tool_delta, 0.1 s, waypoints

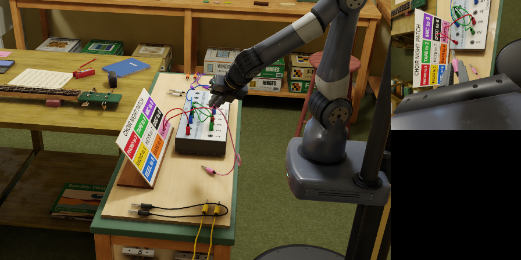R 81 738 1473, -40 81 43, 91 32 25, 14. Base. Camera 998, 1 49 87, 100 -2 0

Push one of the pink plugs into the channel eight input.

R609524509496481548487 B500500500
